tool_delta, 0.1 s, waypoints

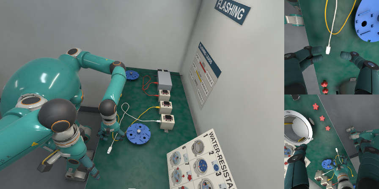R -155 491 207, -1 100 0, -89 0 46, 126, tips 0 -75 146, 12 74 147, -12 74 147. L -87 698 428, 5 100 -1, 99 -5 -10, 40, tips 0 29 130, 12 -28 131, -12 -28 131. Base. Camera 769, 7 65 75, 99 -10 0

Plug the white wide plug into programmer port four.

R500501500500500502500i500500500 L488483536499499519501t500501501i500500500m500500500 B500500500
